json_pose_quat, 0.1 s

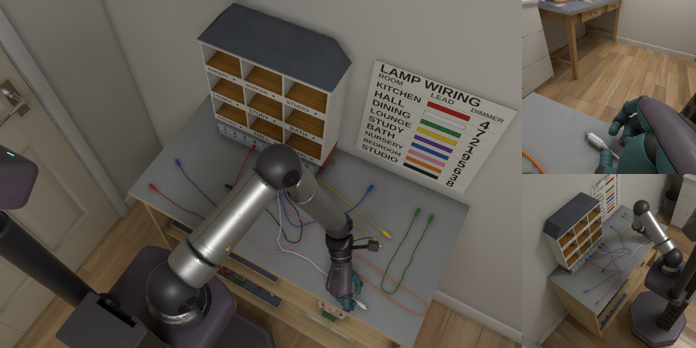R 347 -351 18, 5 -50 -87, -100 -9 0, 10, tips 18 30 106, 18 65 108, 7 44 74, -10 40 66, -21 39 60. Base. Camera -88 -370 1327, 43 30 -85, 51 -86 -5
{"arm": {"position": [0.347, -0.351, 0.018], "rotation": [0.174, 0.714, -0.651, 0.191], "gripper": 0.010, "thumb": [0.018, 0.030, 0.106], "index": [0.018, 0.065, 0.108], "middle": [0.007, 0.044, 0.074], "ring": [-0.010, 0.040, 0.066], "little": [-0.021, 0.039, 0.060]}, "base": [0.000, 0.000, 0.000]}

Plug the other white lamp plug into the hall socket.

{"arm": {"position": [0.344, -0.367, 0.001], "rotation": [0.174, 0.714, -0.650, 0.191], "thumb": [0.018, 0.029, 0.107], "index": [0.018, 0.066, 0.108], "middle": [0.007, 0.044, 0.073], "little": [-0.022, 0.040, 0.059]}}
